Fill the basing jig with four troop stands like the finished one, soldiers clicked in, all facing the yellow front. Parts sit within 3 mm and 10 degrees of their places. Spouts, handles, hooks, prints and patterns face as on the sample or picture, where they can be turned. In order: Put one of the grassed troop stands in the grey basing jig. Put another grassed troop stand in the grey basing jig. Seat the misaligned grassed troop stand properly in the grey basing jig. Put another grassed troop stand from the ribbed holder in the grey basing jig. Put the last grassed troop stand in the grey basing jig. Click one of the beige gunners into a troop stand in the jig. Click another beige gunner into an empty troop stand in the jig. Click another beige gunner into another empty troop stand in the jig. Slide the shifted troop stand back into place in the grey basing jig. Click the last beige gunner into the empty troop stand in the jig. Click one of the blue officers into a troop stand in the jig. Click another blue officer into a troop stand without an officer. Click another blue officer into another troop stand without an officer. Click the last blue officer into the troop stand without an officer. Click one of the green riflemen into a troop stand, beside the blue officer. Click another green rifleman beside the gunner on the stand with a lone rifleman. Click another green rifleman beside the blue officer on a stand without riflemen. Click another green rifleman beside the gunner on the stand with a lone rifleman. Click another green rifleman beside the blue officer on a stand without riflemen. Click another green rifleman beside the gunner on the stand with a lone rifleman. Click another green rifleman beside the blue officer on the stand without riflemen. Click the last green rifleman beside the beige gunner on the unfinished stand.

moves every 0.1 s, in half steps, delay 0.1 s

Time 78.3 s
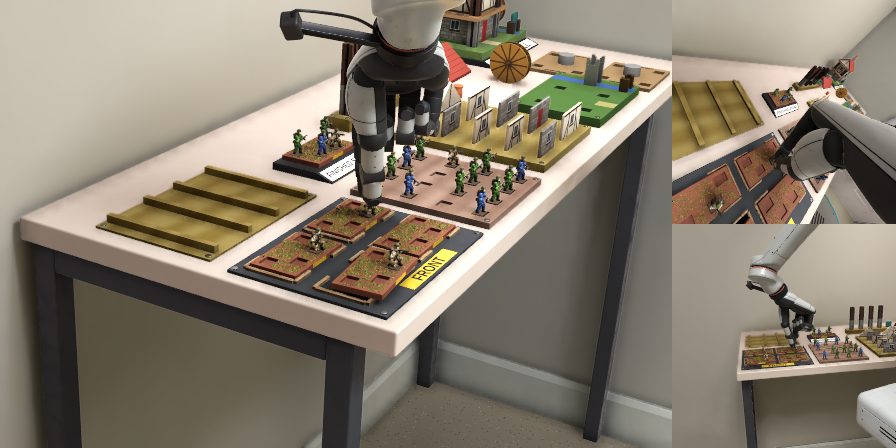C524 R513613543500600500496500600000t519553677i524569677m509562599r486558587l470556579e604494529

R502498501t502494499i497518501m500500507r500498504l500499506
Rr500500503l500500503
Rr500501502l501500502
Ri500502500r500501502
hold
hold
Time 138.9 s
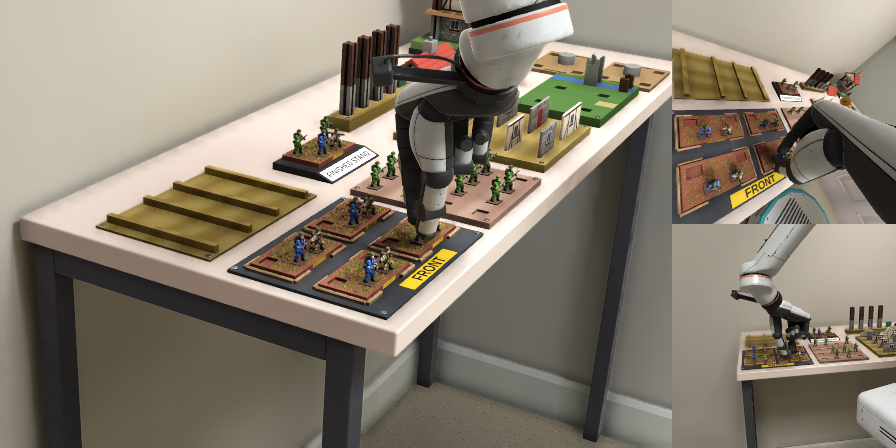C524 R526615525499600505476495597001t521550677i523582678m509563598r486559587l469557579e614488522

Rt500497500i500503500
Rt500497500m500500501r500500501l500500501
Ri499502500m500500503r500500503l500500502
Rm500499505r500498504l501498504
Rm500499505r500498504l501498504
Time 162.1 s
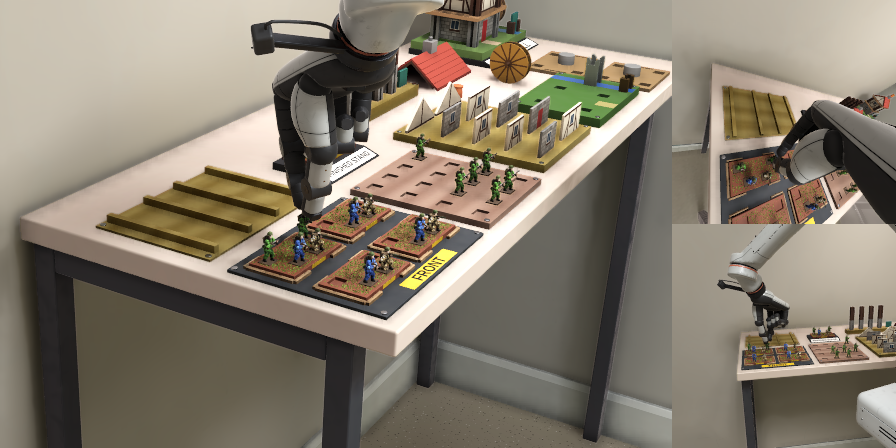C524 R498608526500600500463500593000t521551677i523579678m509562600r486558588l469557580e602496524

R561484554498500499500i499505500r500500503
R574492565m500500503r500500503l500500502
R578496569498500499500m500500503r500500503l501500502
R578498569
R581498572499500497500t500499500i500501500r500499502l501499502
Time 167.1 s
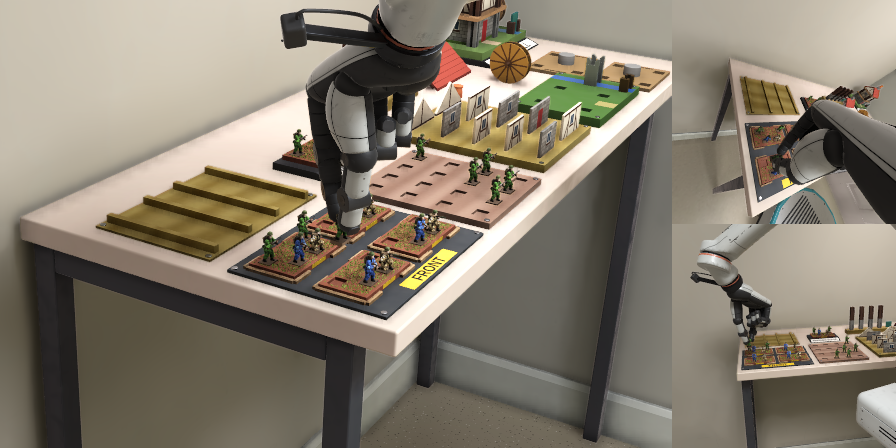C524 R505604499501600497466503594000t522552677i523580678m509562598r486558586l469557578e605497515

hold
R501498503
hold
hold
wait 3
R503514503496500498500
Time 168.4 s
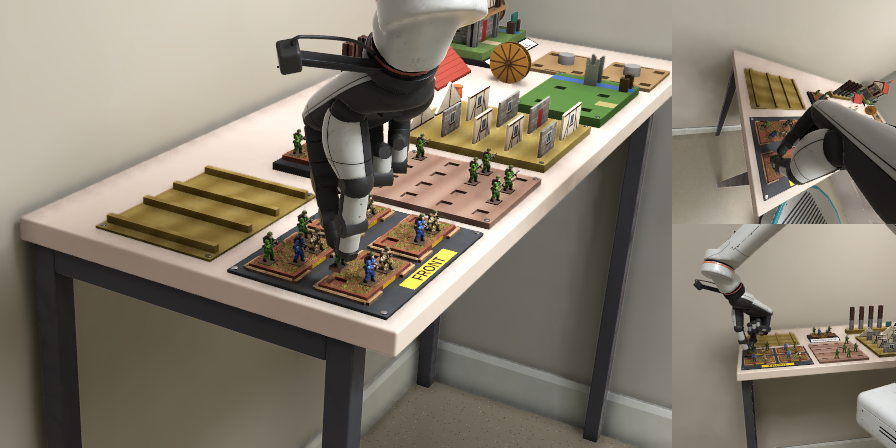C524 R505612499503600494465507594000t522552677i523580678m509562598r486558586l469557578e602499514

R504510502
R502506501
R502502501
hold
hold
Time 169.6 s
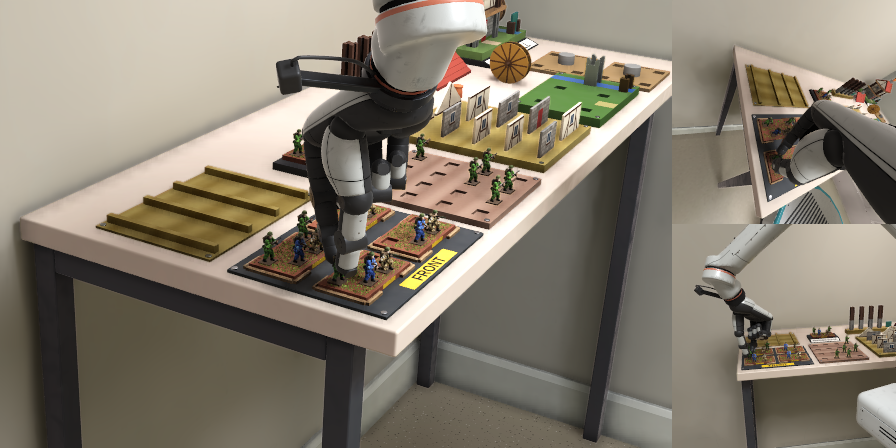C524 R505615499502600494465507594001t521550677i523582679m509562597r486558586l469557578e602500514

Ri499503500m500500503r500500502l500499502
Rr500500503l501499503
Rm500500503r500500505l501498504
Rm500500503r500500503l501500502
R503490499504498502500m500500503r500500503l500500503
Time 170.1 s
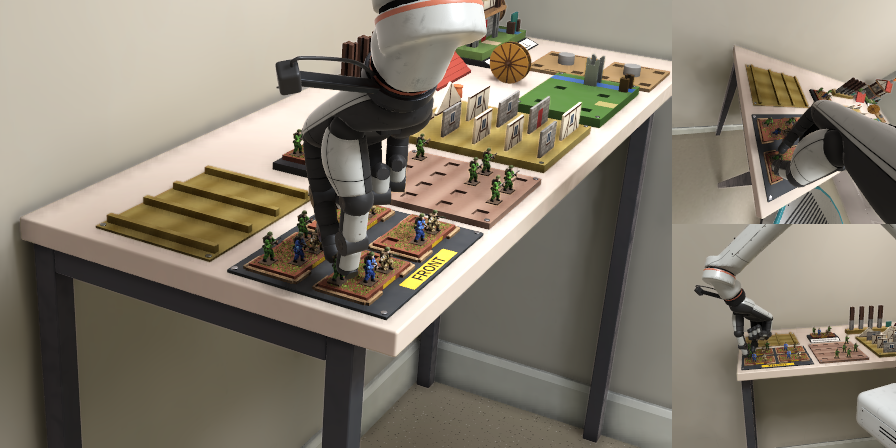C524 R505615500502600494465506594004t521548677i522585679m509562602r486557591l470555582e602500514

R503480497509494504500m500500503r500500503
R503480497511494505500t500506500i501494500m500500503
R500490500l501500501
Rt500506500i501493500
R502500501t500505500i500493500
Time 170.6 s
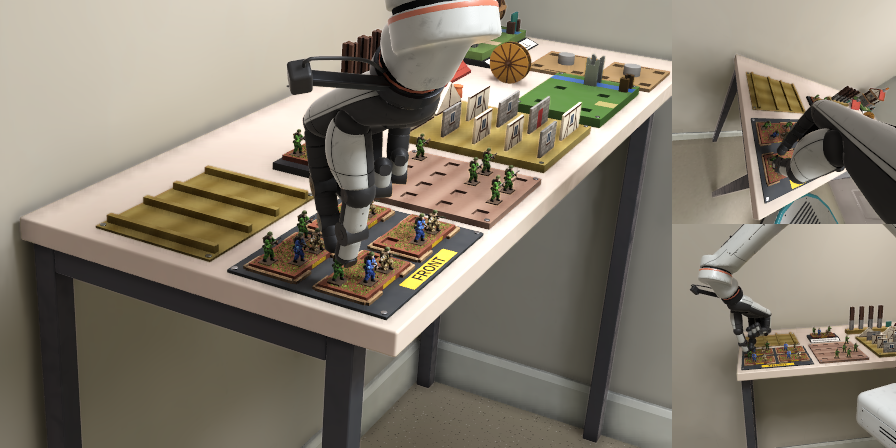C524 R505612499500600500462500593000t521554677i523578679m509562605r486557594l470555585e603499513

Rt500505500
R502502501t500502499i500497499
R504506502t501504498i501495498m500500497r500500497l500500498
R505510503m500500495r500500496l501500496
R505510503r500500496
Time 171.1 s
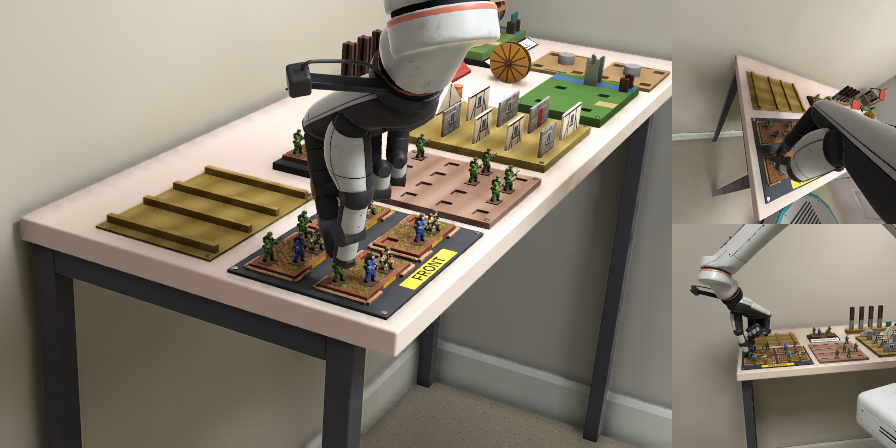C524 R505612499500600500462500593000t522554677i523576679m509562602r486557591l470555582e603499513

Rt500504499m500500496r500500496l501501497
hold
Ri501496499m500500497r500501497l500501498
hold
R504504502t500502499i500498499m500500499r500501499
R504500502t500501500i500499500m500500501r500499501l500500501
R505490503t500499500i500501500
R506474505t500498500i500501500
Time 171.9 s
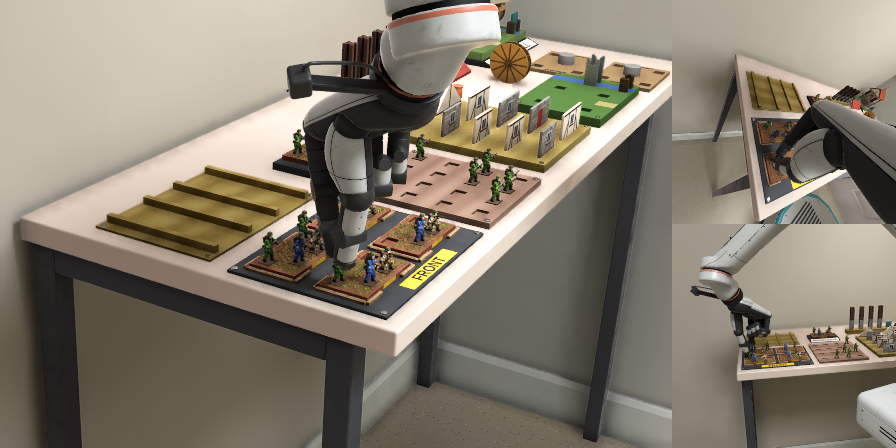C524 R505612499500600500462500593000t522553677i523577679m509562598r486557588l469557579e603499513

R516468518t500497500i500502500m500500501
R529470538t500494500i499507500m500500503r500500502l501499502
R546480558t500496500i499507500m500500505r500500503l500500502
R559490578498500499500t500498500m500500503r500500503l500500502
R566496587m500500503r500500503l500500503
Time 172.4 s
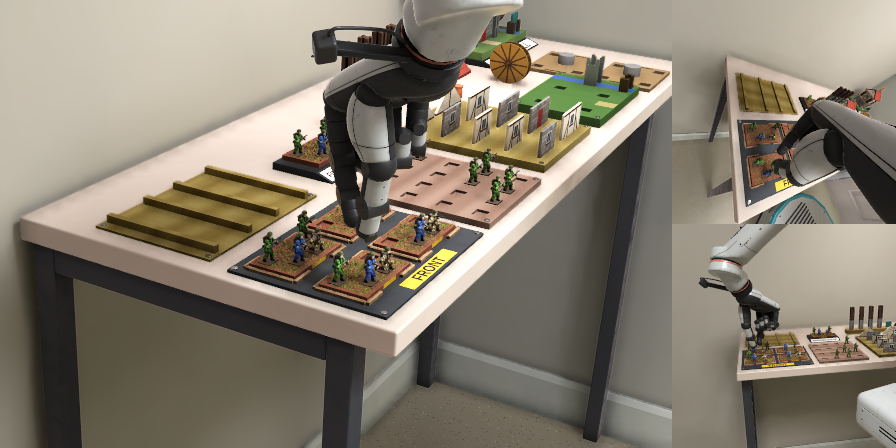C524 R514606511500600499462501593004t522548677i523584679m509562603r486557591l469556582e613490521

R566498585m500500502r500500503
R566498585
R567498588501500498500m499500501l501499501
R567496588499500497500i500500499
R566496585
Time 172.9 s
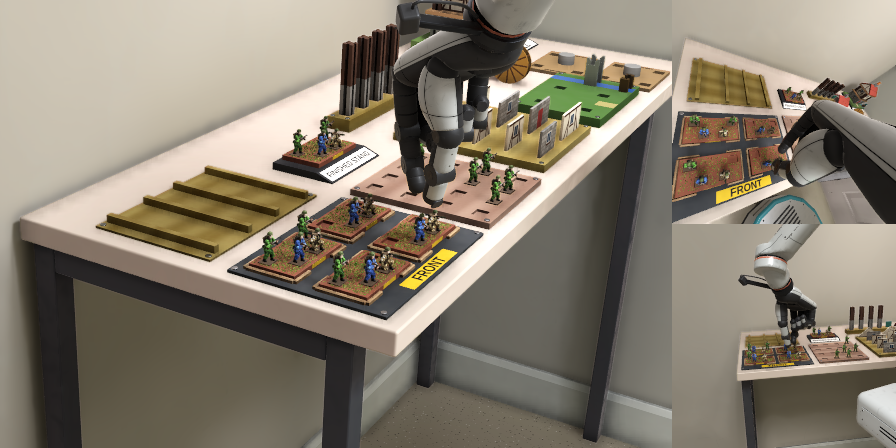C524 R531607533500600498462502592005t522548677i522585679m509562605r486557594l470555584e629480533

R565498585
R566498585500502500500
R560500576
R547504561501500498500
R532506541
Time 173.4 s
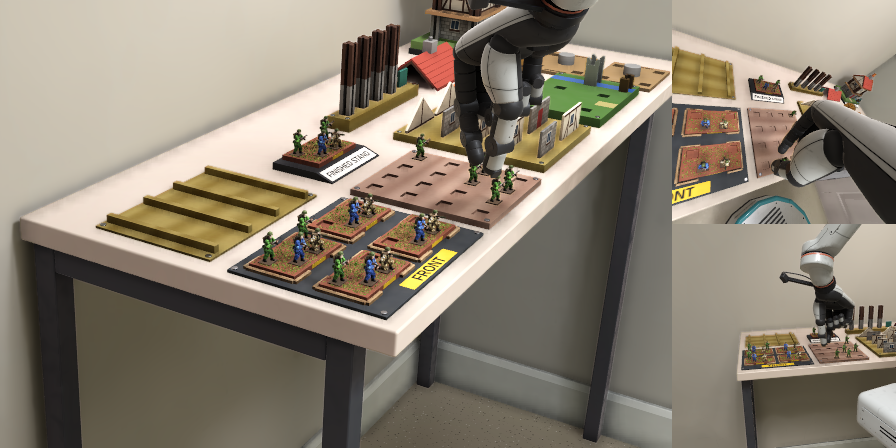C524 R549607556501600496462504592004t522548677i523584678m508562605r486557594l470555585e645476540

R517504521
R506502507
R501502503
hold
hold
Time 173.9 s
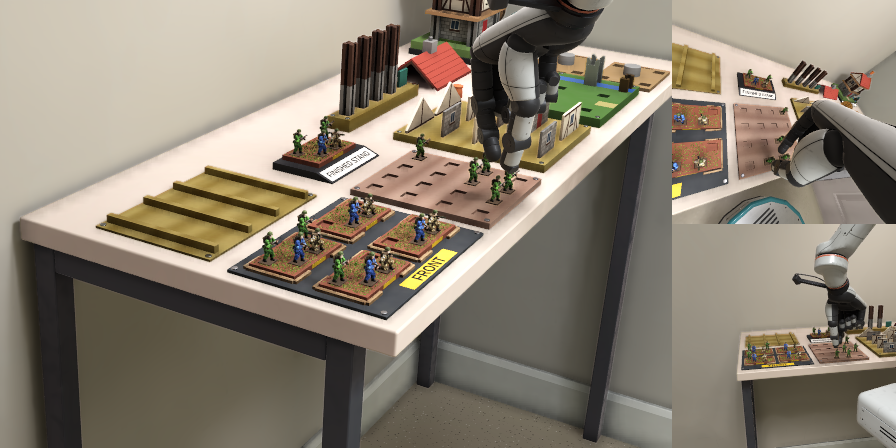C524 R551608559501600497462504592004t522548677i523584678m508562605r486557594l470555585e646476540

hold
hold
hold
R500500500
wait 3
R500506500
R499516502
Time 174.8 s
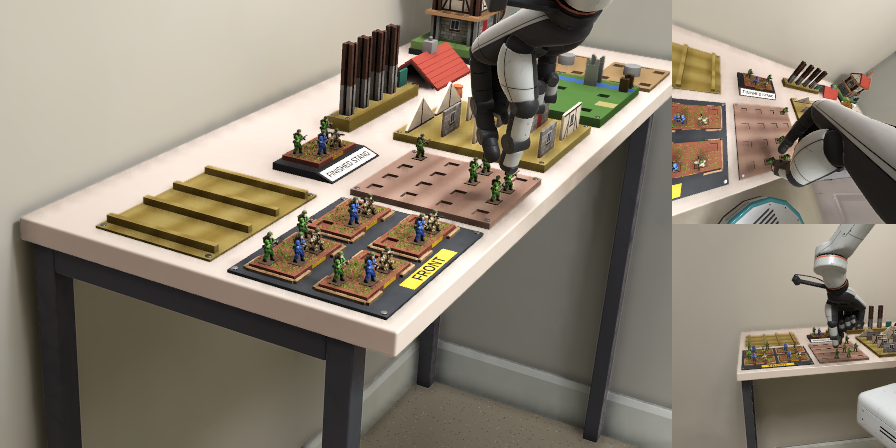C524 R551608559501600497462503592004t522548677i523584678m508562605r486557594l470555585e645476540

R499524502
R502528501
R502524501
R502516501t500504500i500499501
R502510501t500506500i500497501
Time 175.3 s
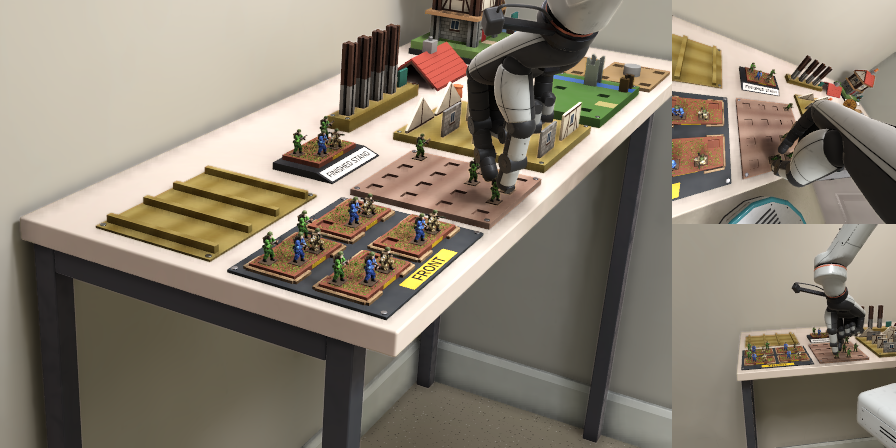C524 R550615559502600497462504592004t522549677i523584678m508562605r486557594l470555585e639477539

Rt500506499i500496500
R500500500t500506500i501493500
Rt500502499i500497499
Rt500504498i501495498m500500497r500501497l500501498
Rm501500495r500500496l501501497
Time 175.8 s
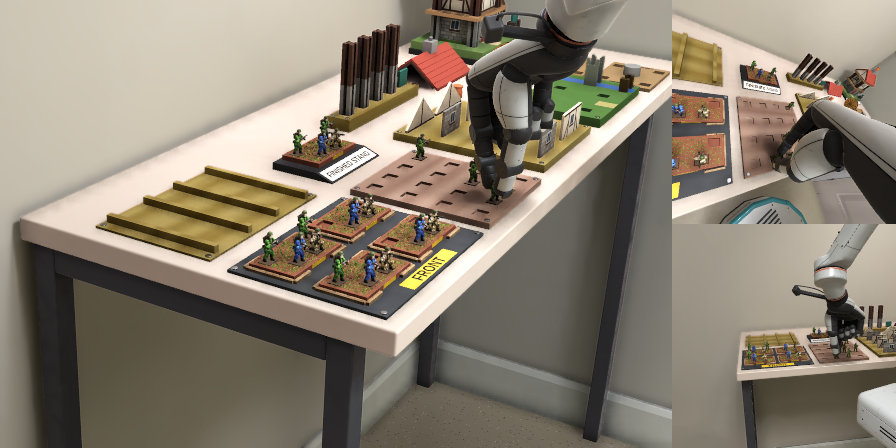C524 R550616559501600497462503592000t521552677i523581679m508562605r486557593l470555584e639477539

R502496501r500500496l501500496
R502482501t500504499m500500496r500501496l500500496
R500464500
R493448492m500500497r499501498l500501498
R484442482
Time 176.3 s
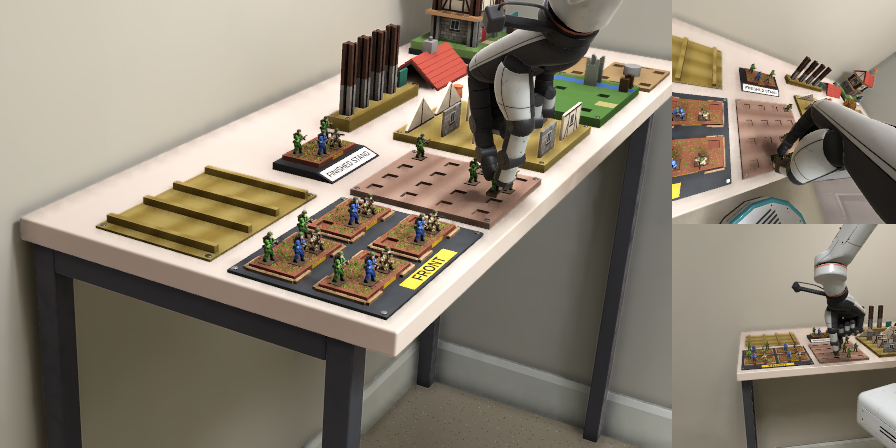C524 R550609558501600497462503592000t521552676i523580678m509562598r486558587l470556579e644476540

R468462459500502500500
R448484436
R435498422499502497500
R430500417
R429500415500502500500
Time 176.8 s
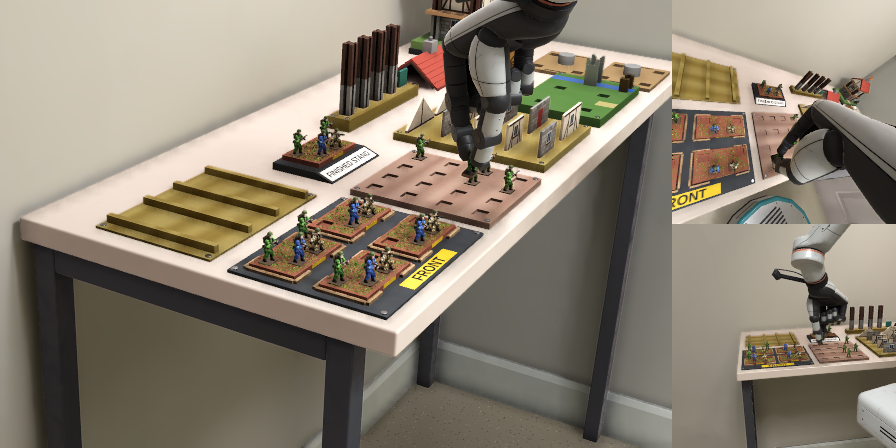C524 R537603543502600497464503593000t521552676i523580678m509562597r486558587l470557578e633479535

R431502416499502502500t501505499i500497499r500501499
R429500415
R432500418497500501500
R441498431
R456500447497502501500
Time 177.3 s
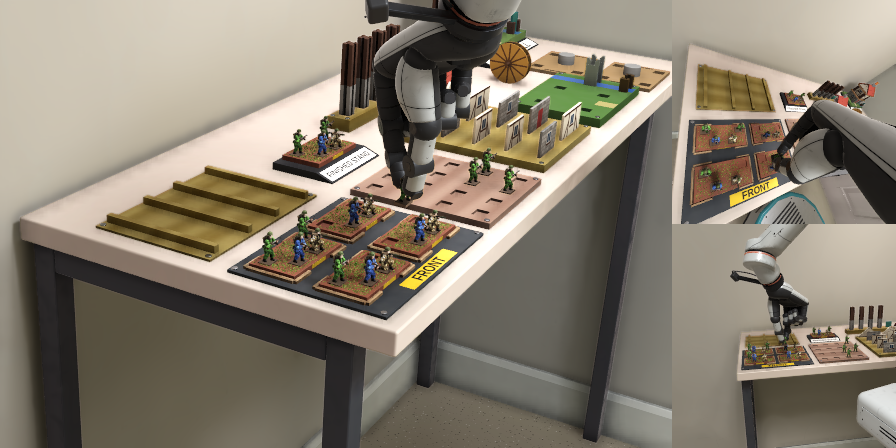C524 R518604520502600498465503594000t521553677i523581678m509562597r486559586l470557578e615487524

R476498471
R492498490
R500498500
hold
R501498503
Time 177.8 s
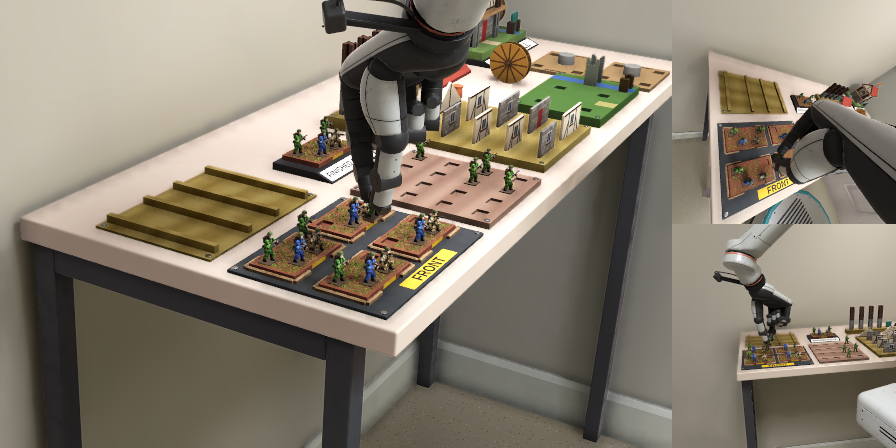C524 R513604514502600497466504594000t521553677i523581678m509562597r486559586l470557578e612490522

hold
hold
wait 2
R503496503
hold
hold
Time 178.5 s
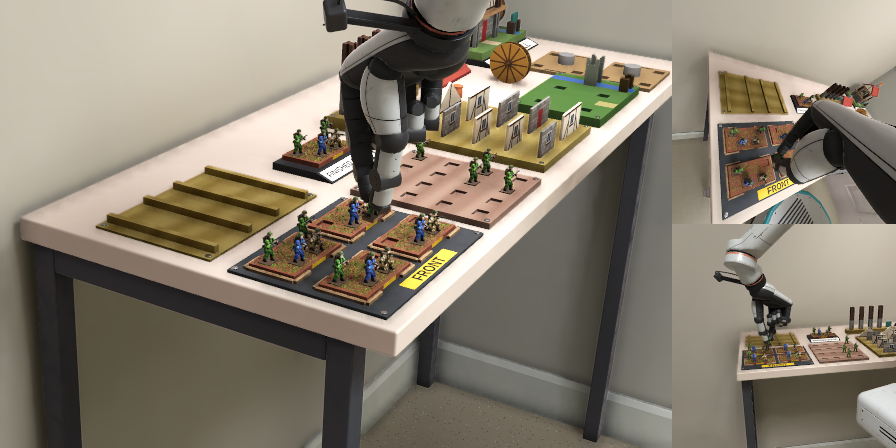C524 R513604514501600497466504594000t521553677i523581678m509562597r486559586l470557578e612489522

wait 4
R500514504488500497500
R499530506479500493500
R499536506485500495500
R501530503
R503522499
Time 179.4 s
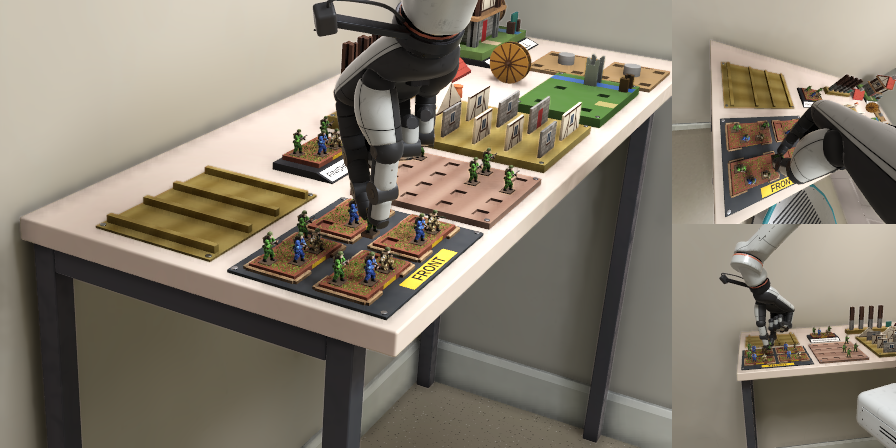C524 R513611514505599487466514593000t521553677i523581678m509562597r486559586l470557578e610491524

R502516501
R502512501
R503506503
hold
R502498501
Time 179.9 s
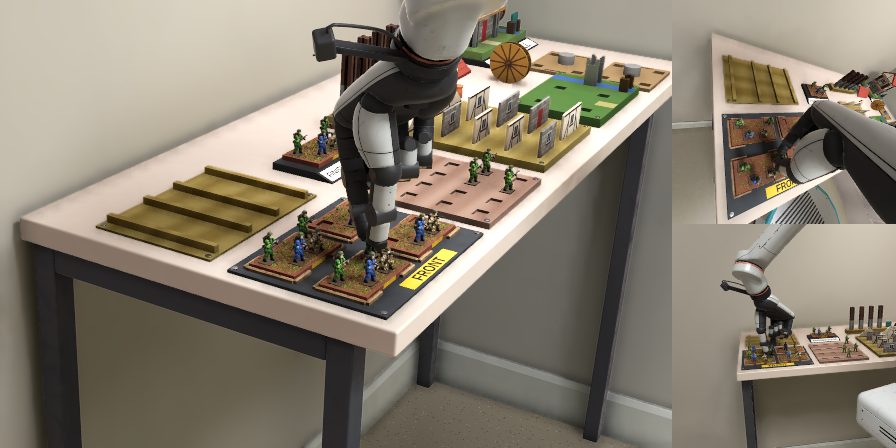C524 R513614515505599487466514593000t521553677i523581678m509562597r486559586l470557578e608492524

hold
hold
Rt501503499i500497499
Rt500501500i500499500
Rt500499500i500501500
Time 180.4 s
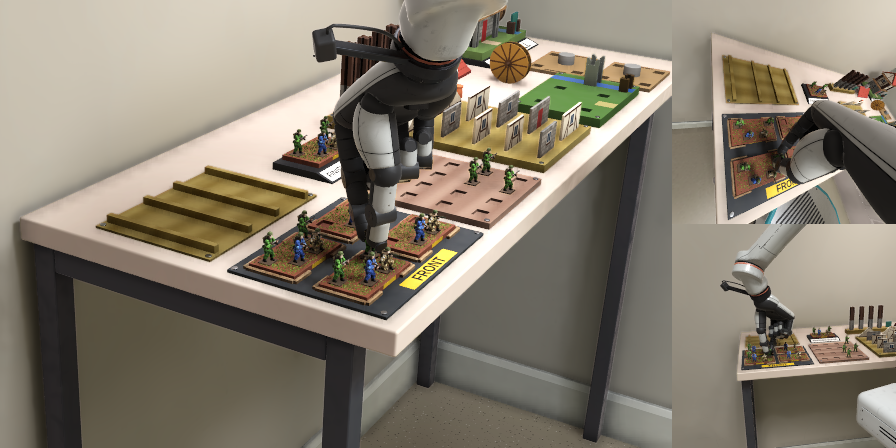C524 R513614514505599487466514593000t522553677i523581678m509562597r486559586l470557578e608492523

Rt500499500i500501500
Rt500498500i500502500
Rt500498500i500503500
Rt500497500i499504500
Ri499503500m500500503r500500503l500500502
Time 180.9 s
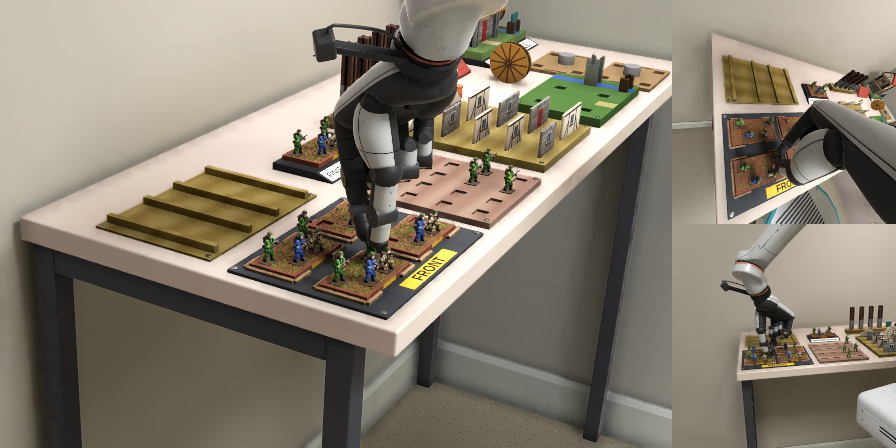C524 R513614514505599487466514593003t521550677i523584678m509562597r486559586l470557578e608492523

Rr500498504l501499503
Rt500499500m500500503r500498504l501498504
R504498502502500501500m500500503r500500503l501499503
R504488500515496505500m499500503r500500503l500500503
R504478495524492509500m499500503
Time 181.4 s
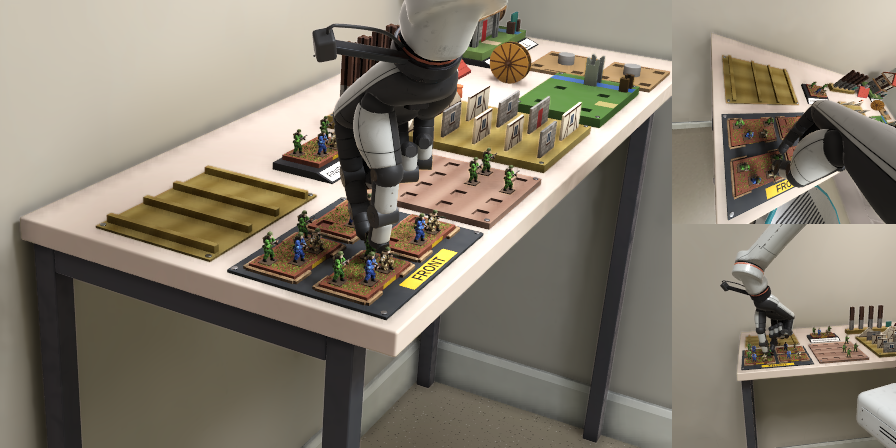C524 R513614515504599489465512593005t521548677i522586678m509562602r486557591l470555583e609492522

R503482495518494508500m500500503r500500502
hold
hold
Rt500503500i500496500
Rt500505500i501494500
